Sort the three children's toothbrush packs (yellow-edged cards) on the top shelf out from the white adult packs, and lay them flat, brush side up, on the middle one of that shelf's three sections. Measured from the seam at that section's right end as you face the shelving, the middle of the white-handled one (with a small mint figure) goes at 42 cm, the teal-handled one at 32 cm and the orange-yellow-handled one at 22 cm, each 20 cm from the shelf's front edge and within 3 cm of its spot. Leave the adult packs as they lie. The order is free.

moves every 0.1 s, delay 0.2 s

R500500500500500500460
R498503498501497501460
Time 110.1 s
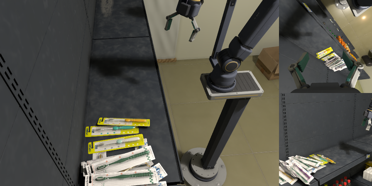C547 R536623443478597486581510442096e621581449

R495507494503493502460
R491511490505488504500
R488514487506485505460
R488516486506484506460
R488516486506484506463
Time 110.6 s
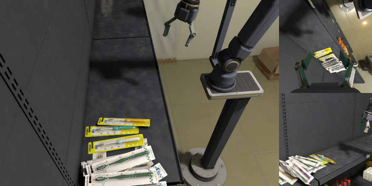C547 R533627440476596488588516454079e621580449

R488516486506483506500
R487516486506483506500
R488516486506483506500
R488515486506483506500
R488515486506484506500
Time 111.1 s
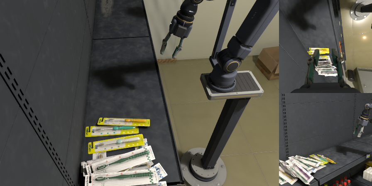C547 R526636432469595491595530487037e617579451

R487516486506484506500
R488516486506483506500
R488515486506483506500
R488516486506484506500
R487516485506484506500
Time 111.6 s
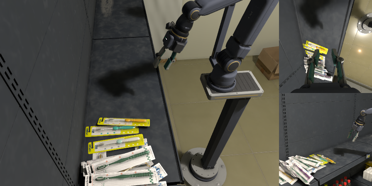C547 R519645424462592491589539522037e611578451

R488515486506484506500
R488515486506483506500
R488516486506483506500
R488516486506484506500
R488515486506484506500
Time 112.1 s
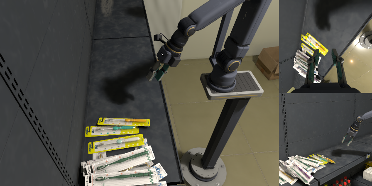C547 R512654416455589488573544553037e603576449

R488515486506483506500
R488516485506483506500
R488516485507484505500
R488516486507484505500
R488515486506483506500
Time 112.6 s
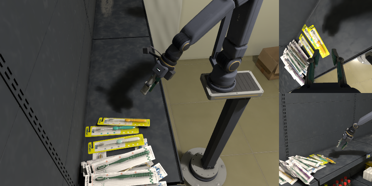C547 R505663408450585484546542578037e592576446

R488515486506483506500
R488516486506484506500
R489514487505485505500
R491512489504487504500
R494507493503492503500
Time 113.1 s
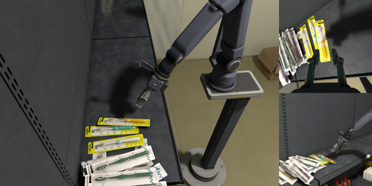C547 R497672399447582477512534593037e578578440

R498503497
hold
hold
R498501500
R492507498
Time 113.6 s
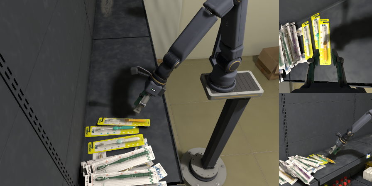C547 R496674397447581475504532595037e575579439

R485514496
R482519495500499500500
R482519494
R486516496
R491512497
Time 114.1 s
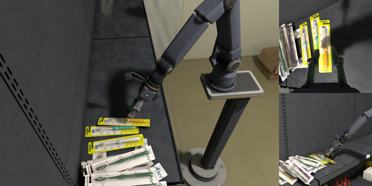C547 R489681395447581475504532595037e567582435

R493509497
R495509497
hold
hold
R500500500
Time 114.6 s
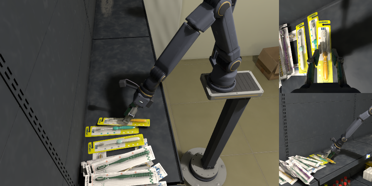C547 R485687393447581475504532595037e560586430

R500500500500500500470
hold
hold
hold
hold
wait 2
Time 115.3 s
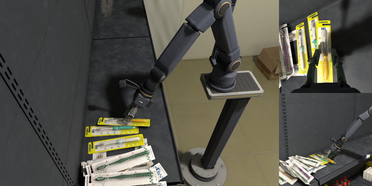C547 R485687393447581475504532595032e560586430

hold
hold
hold
hold
hold
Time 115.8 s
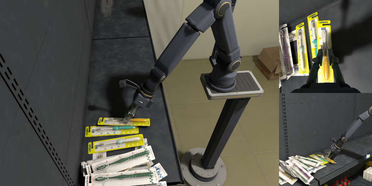C547 R485687393447581475504532595016e560586430

R500499500
R501494501
R502487502
R503481503
R504478504
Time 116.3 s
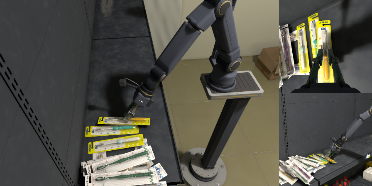C547 R485685394447581475504532595016e561585430

R504480503
R503486502
R501493501
R500498500
hold
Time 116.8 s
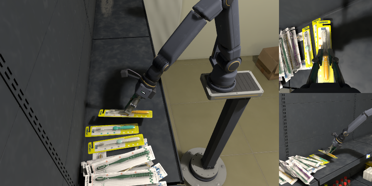C547 R487676395447581475504532595016e567581437

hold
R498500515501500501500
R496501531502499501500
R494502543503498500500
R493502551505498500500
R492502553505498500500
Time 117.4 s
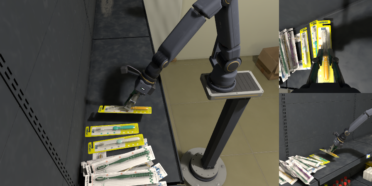C547 R486676402446581476503531595016e567581442

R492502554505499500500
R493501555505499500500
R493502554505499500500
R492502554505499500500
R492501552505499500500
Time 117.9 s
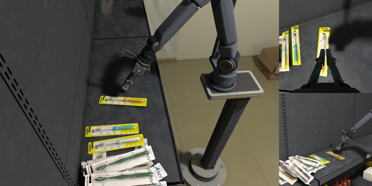C547 R482677431447583481499522598005e567582459

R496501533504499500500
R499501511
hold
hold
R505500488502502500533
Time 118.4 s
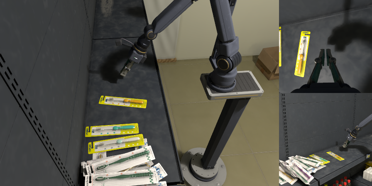C547 R479677451447584485497515599005e567584469

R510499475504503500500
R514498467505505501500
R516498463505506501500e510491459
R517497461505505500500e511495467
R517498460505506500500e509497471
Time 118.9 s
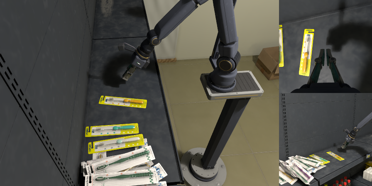C547 R483677442447584492501510599005e569581456

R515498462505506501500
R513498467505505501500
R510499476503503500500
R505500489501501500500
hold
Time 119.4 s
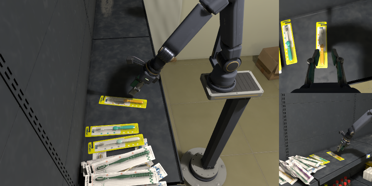C547 R491676422445583506511500599038e573579442

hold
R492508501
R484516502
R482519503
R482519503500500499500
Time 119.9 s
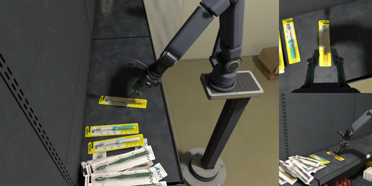C547 R491677419445583508513499599038e572579441

R486516502
R492512502
R494509501
R495509501
hold
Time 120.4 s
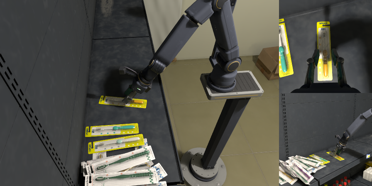C547 R483686421446584508512499599038e560584438

hold
R500500500
R500500500499500500470
hold
hold
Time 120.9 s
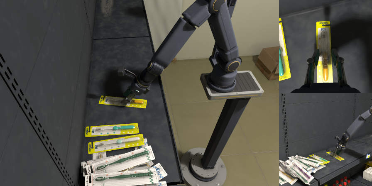C547 R482689421446584508512499599038e558585437

hold
hold
hold
hold
hold
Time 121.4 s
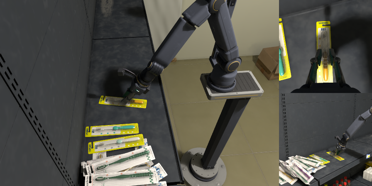C547 R482689421446584507512500599019e558585437

hold
hold
R501497500
R502491500
R502484500
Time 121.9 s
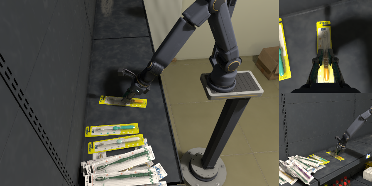C547 R482689421446584507512500599016e558585437

R503477499
R503478499
R503483499
R502489500
R500495500
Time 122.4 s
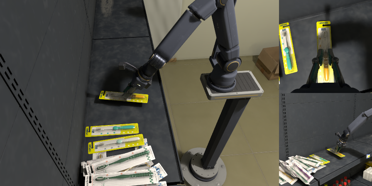C547 R484679420446584507512500599016e566581441

hold
R500500500
hold
R499500508500499500500
R497501522500498500500
